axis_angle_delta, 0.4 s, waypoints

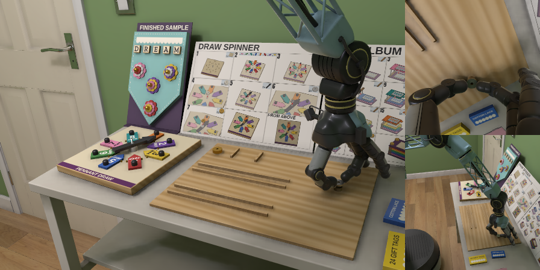R 660 -564 27, 5 -4 -100, 72 -69 6, 16, tips 0 -22 158, 30 104 172, 0 17 160, -30 104 172. Camera -135 -589 495, 84 36 -40, 36 -93 -8

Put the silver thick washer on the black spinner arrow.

position: 0.2 2.4 4.6; rotation: 0.01 0.00 1.00 3.0; gripper: 0.1; thumb: 0.0 0.2 -0.1; index: 0.0 -0.4 0.1; middle: 0.0 -0.6 -0.3; ring: 0.0 -0.4 0.2
